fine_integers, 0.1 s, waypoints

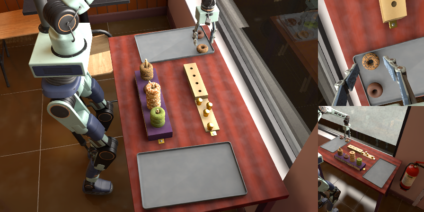R 636 194 80, -1 0 -100, -98 -18 1, 70. Base. Camera 382 -1094 1113, 1 64 -76, 100 -3 -1
63610,19373,7992,24144,-20027,-93,7032,0,0,0

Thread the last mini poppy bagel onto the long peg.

63619,19397,7974,24148,-20031,-108,7031,-125,1009,-4
